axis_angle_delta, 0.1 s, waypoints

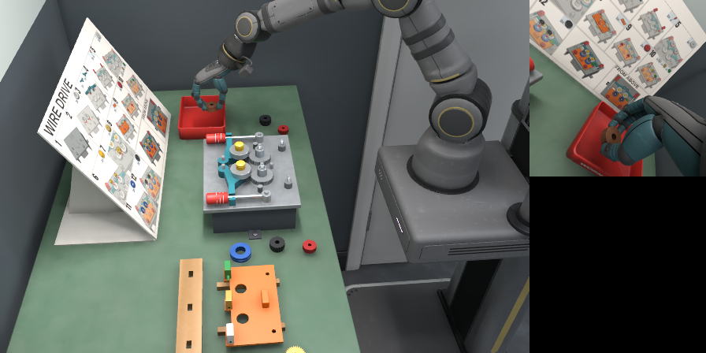R 545 -216 898, -3 2 -100, 98 -19 -3, 21, tips 13 22 104, 20 55 105, 5 56 105. Base. Camera 507 832 1583, -6 -75 -66, -100 8 0

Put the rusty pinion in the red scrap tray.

position: 2.2 -3.4 -1.0; rotation: -0.05 -0.05 -1.00 29.2; gripper: 0.7; thumb: 0.1 1.9 -0.6; index: -0.1 -0.8 -0.2; middle: -0.1 -1.0 -0.4
base: -0.1 0.0 0.0
